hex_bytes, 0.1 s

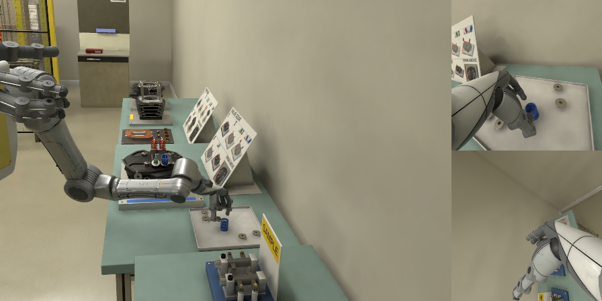R -237 117 611, 91 5 41, 36 40 -84, 104, tips 9 -10 133, 25 112 135, 7 113 135, -11 113 131. L 29 739 1334, 28 94 -17, -58 3 -81, 20, tips 16 -25 122, 17 -76 123, 7 -47 80, -11 -43 71. Base. Camera 790, 2 35 94, 100 -5 0

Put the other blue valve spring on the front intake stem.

8008008008008008000008008008008008008008008008008008008007FC804841800800800CDC800800800800800800800800800800800800800800800
